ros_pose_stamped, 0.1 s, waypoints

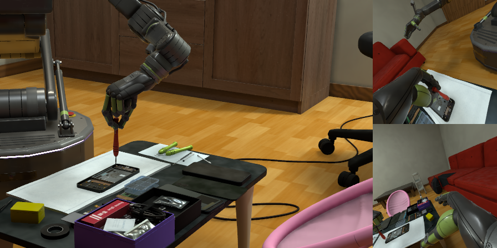R 580 -169 519, 6 86 -50, 97 6 22, 96, tips 15 -12 123, 21 106 124, 4 106 125, -13 107 122, -28 104 102. L 520 266 391, -5 -14 -99, -12 98 -14, 0, tips 12 -40 124, 24 -56 126, 7 -54 125, -11 -43 56, -22 -42 51. Camera 1878 70 796, -93 25 -28, 26 97 2
right_pose: {position: {x: 0.5796, y: -0.1688, z: 0.5189}, orientation: {x: -0.551, y: -0.668, z: -0.407, w: 0.291}}
right_gripper: {position: 0.0960}
right_thumb: {thumb_x: 0.0149, thumb_y: -0.0120, thumb_z: 0.1231}
right_index: {index_x: 0.0211, index_y: 0.1056, index_z: 0.1242}
right_middle: {middle_x: 0.0039, middle_y: 0.1063, middle_z: 0.1253}
right_ring: {ring_x: -0.0125, ring_y: 0.1067, ring_z: 0.1216}
right_little: {little_x: -0.0282, little_y: 0.1043, little_z: 0.1022}
left_pose: {position: {x: 0.5195, y: 0.2658, z: 0.3910}, orientation: {x: 0.060, y: -0.995, z: 0.070, w: 0.028}}
left_gripper: {position: 0.0000}
left_thumb: {thumb_x: 0.0123, thumb_y: -0.0404, thumb_z: 0.1238}
left_index: {index_x: 0.0245, index_y: -0.0561, index_z: 0.1255}
left_middle: {middle_x: 0.0066, middle_y: -0.0541, middle_z: 0.1249}
left_ring: {ring_x: -0.0106, ring_y: -0.0434, ring_z: 0.0559}
left_little: {little_x: -0.0221, little_y: -0.0418, little_z: 0.0511}

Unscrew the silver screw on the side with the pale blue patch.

right_pose: {position: {x: 0.5789, y: -0.1685, z: 0.5192}, orientation: {x: -0.551, y: -0.668, z: -0.407, w: 0.291}}
left_pose: {position: {x: 0.5155, y: 0.2670, z: 0.3910}, orientation: {x: 0.266, y: -0.961, z: 0.072, w: 0.011}}
left_thumb: {thumb_x: 0.0143, thumb_y: -0.0474, thumb_z: 0.1208}
left_index: {index_x: 0.0231, index_y: -0.0513, index_z: 0.1238}
left_middle: {middle_x: 0.0065, middle_y: -0.0520, middle_z: 0.1239}
left_ring: {ring_x: -0.0108, ring_y: -0.0436, ring_z: 0.0555}
left_little: {little_x: -0.0216, little_y: -0.0418, little_z: 0.0511}
